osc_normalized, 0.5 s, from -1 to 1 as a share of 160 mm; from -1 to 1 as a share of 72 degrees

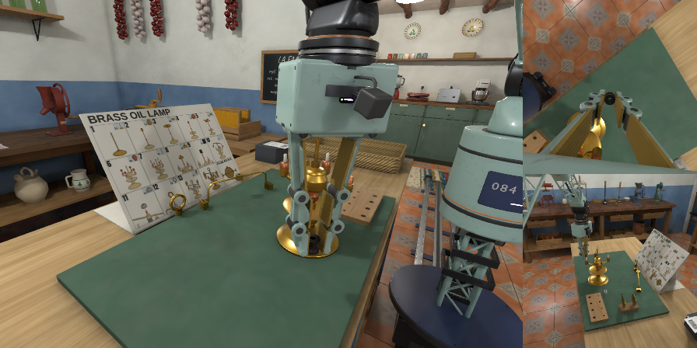R 861 -368 134, 1 0 -100, 70 -71 1, 22. Camera 1180 -260 355, -79 -50 -35, -55 84 3

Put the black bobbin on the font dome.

[-0.289, -0.125, 0.591, 0.000, 0.000, 0.000, 0.84]
